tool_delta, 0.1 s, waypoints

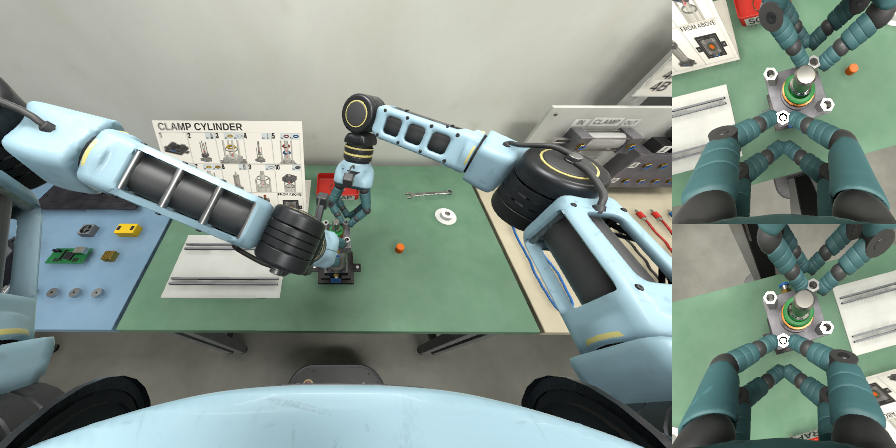R 27 432 328, -12 89 -43, -96 -1 26, 7, tips 19 -12 130, 19 11 130, -19 5 128, -19 -5 128. L -27 433 243, 12 89 44, 96 0 -27, 7, tips 18 11 129, 19 -13 131, -19 -5 129, -19 5 128. Base. Head 0 54. Camera 620, 0 81 58, 100 0 0

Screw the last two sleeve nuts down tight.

R504488502466500569493t500516493i500478488m500483489r500517491 L503488501465499568493t500488495i500524487m500518490r500482490 B500500500 E500499
